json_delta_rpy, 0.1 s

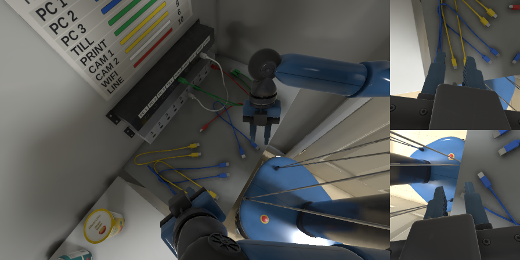R 318 18 935, -32 37 -87, 92 35 -19, 28. L 385 288 1056, 46 -15 -87, -31 -95 0, 28. Base. Camera 308 269 1464, 34 -29 -90, -81 -57 -13

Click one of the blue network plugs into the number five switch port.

{"right": {"position": {"x": -11.8, "y": 1.3, "z": -8.6}, "rotation": {"roll": 4.3, "pitch": 0.5, "yaw": 5.6}}}
